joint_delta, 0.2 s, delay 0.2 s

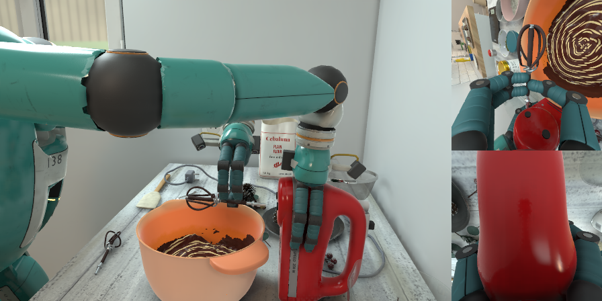R joints 89 48 -68 59 -90 92 -45, 593 -245 907, -8 2 -100, -27 -96 1, 70, tips 0 -43 146, 12 43 147, -12 46 147. L joints 84 7 -46 58 -87 69 128, 474 -240 959, -21 -74 -64, 18 62 -77, 0, tips 0 10 130, 12 -5 131, -12 -5 131. Torso joints 463. Base. Camera 388 -770 1195, 14 95 -27, 99 -15 0

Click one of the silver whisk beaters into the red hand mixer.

R498496499494502499496485t500543486i500466492m500465493 L497502498502488479500500t500479481i500518487m500519486 B500500500
